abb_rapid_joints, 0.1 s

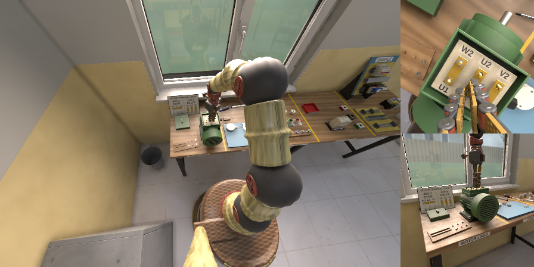R joints -4 15 30 89 0 46 149, 599 46 207, -1 0 -100, 57 -82 -1, 6. Torso joints 254. Camera 45 185 950, 51 -6 -86, -11 -99 0
MoveAbsJ [-4.3,15.0,30.5,89.4,0.4,45.5,149.1], vmax, fine, tool0;
g_MoveTo 6.1;
Set_torso [254.4];

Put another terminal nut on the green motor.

MoveAbsJ [-4.5,15.2,30.4,89.2,0.0,45.8,168.1], vmax, fine, tool0;
g_MoveTo 21.1;
